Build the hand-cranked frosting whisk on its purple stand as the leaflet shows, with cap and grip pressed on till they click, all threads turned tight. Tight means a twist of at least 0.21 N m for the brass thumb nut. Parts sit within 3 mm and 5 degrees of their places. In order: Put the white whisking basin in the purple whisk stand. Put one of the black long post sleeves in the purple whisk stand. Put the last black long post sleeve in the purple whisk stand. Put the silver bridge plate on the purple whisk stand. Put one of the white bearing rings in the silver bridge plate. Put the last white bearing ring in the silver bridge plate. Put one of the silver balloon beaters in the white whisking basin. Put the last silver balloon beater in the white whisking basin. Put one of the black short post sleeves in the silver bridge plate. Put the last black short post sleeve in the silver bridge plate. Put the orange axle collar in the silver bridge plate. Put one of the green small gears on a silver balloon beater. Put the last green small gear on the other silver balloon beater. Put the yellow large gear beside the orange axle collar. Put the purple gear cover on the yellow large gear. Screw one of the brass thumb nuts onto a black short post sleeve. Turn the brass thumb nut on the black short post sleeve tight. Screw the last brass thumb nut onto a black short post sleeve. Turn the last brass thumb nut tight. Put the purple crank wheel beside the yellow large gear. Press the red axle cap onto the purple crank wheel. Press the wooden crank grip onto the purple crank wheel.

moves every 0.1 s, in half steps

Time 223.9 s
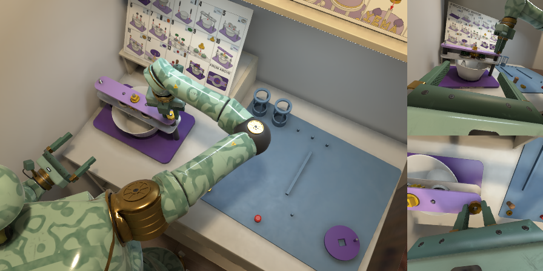C564 R468758390501600501596499471027e525706345 L400760367570494571572500430110e349771257

R500500496500592500500
R500500496500558500500
hold
hold
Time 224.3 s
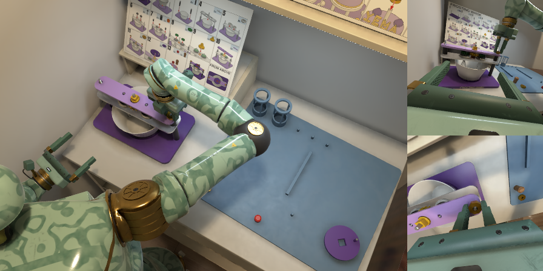C564 R468758390501600501580500441027e525707345 L400760367570494572572500430110e349771256

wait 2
R502498495
R503498494
R505498493
R507498492
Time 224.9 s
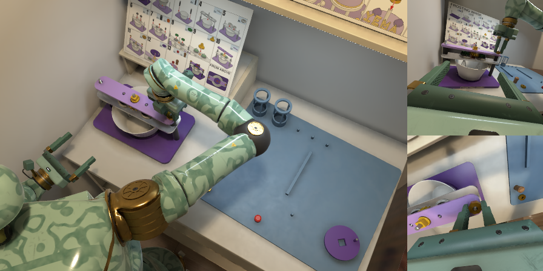C564 R468758390501600501580500441027e525707344 L399760368570494572572499430110e349771256

hold
R507498492
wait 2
R509498491500502500500
R512496489
R514494488
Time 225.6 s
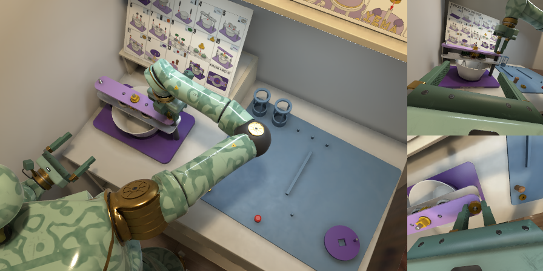C564 R468758390500600502580501440028e525707344 L399760368570494572572499430110e349771256

R516494487497504499500
R518492486
R518492486
R514492488498502496500
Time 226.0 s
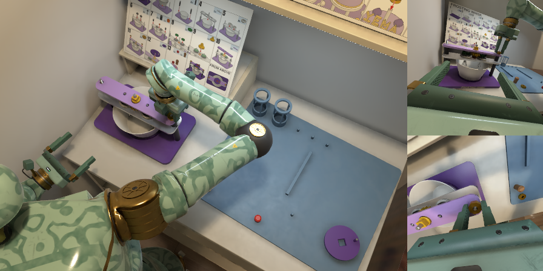C564 R469758389499600501579501439028e526707343 L399760368570494572572499430110e349771256

R513492491
hold
hold
R517492489
R522492486
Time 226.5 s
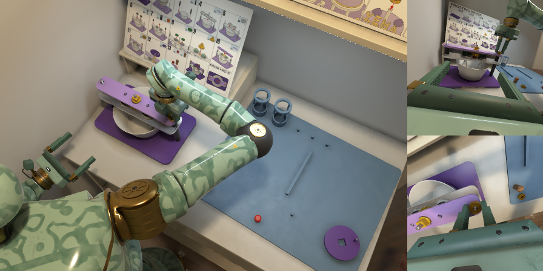C564 R470758389500600501579501439028e526706342 L399760368570494572572499430110e349771256

R527492483
R531492482
R534492478
R532492479
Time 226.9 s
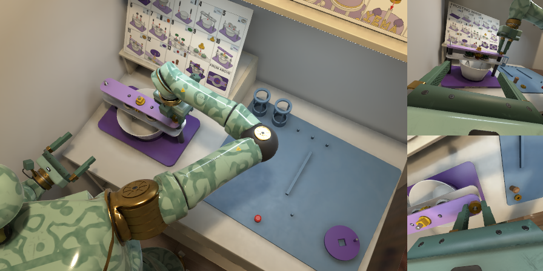C564 R473758387500600501579501439028e529705340 L399760368570494571572499430110e349771257

R529494483
R527494483
R527494483
R526494484
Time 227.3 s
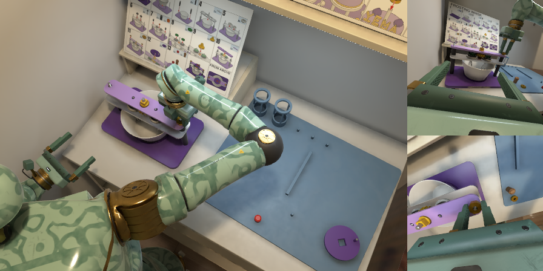C564 R477758385500600501579501439027e531702336 L399760368570494571572499430110e349771257

R522494486
R519494488
hold
hold
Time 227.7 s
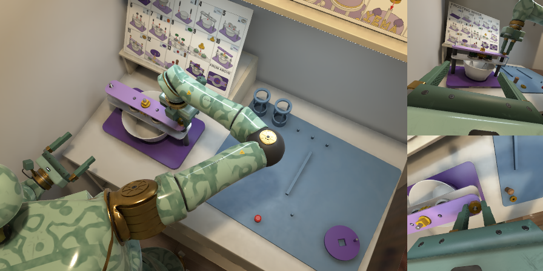C564 R477758384500600501579501439027e532701335 L399760368570494572572499430110e349771256

R512496494
R511498494
R507500496
R507502496
